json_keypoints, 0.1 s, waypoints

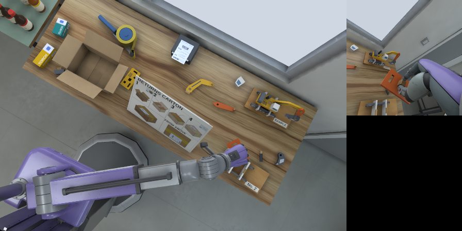R 504 -590 333, 6 -27 -96, 78 -59 22, 0, tips 16 38 121, 16 64 122, 7 33 70, -8 29 64, -17 31 57. Base. Camera 419 -329 1416, 10 4 -99, 44 -90 1
{"arm": {"points": [496.7, -557.8, 448.4, 496.5, -584.0, 330.9, 512.1, -595.8, 335.2], "thumb": [15.6, 37.9, 121.2], "index": [16.4, 64.0, 122.3], "middle": [7.0, 32.7, 70.5], "ring": [-7.7, 28.8, 64.3], "little": [-16.8, 30.9, 56.7]}, "base": [0.0, 0.0, 0.000]}

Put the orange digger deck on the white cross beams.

{"arm": {"points": [491.1, -582.3, 427.0, 486.0, -603.9, 308.7, 502.4, -615.0, 311.7], "thumb": [16.4, 48.2, 117.0], "index": [17.8, 52.7, 119.5], "ring": [-8.0, 29.1, 62.7], "little": [-16.2, 30.9, 57.5]}, "base": [0.1, 0.6, 0.000]}
